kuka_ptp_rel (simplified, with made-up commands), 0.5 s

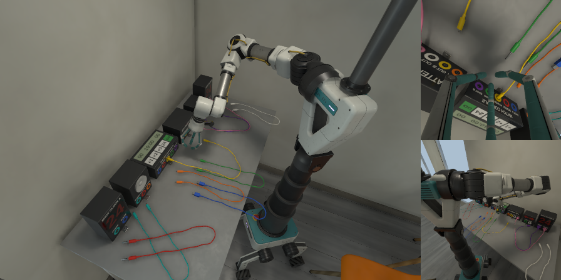R joints 72 70 -112 124 46 -61 6, 469 -340 86, 23 -6 -97, 44 90 5, 24, tips 0 -18 200, 16 9 200, -16 10 200. Torso joints 481. Base. Camera 576 498 1029, -18 -66 -73, -98 22 4

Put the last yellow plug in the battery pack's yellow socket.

PTP_REL {A1 -6.44, A2 16.15, A3 -2.51, A4 4.52, A5 -6.88, A6 13.72, A7 -9.33}
GRIP(24.1)
